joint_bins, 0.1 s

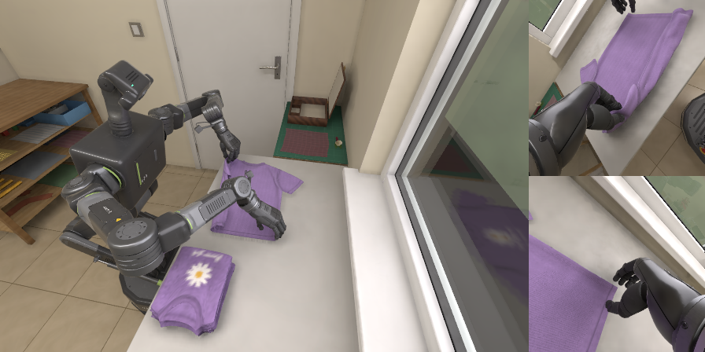R joints 115 33 -106 100 -117 67 -105, 603 -114 46, 0 0 -100, 100 -1 0, 41, tips 15 19 125, 21 75 125, 4 75 126, -13 76 121, -27 78 109. L joints 88 70 -60 143 80 -85 48, 365 205 82, -14 6 -99, -90 41 15, 0, tips 15 -40 125, 22 -53 126, 3 -50 127, -13 -47 122, -28 -48 109. Torso joints 150. Base. Camera 666 -626 749, -12 74 -66, 99 16 1

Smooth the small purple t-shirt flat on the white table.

128 128 128 128 128 128 128 110 128 128 128 128 128 128 128 128 128 128 128 128 128 128 128 129 127 128 128 129 125 129 1 128 128 128 128 128 128 128 128 128 128 128 128 128 128 128 128 128 128 128
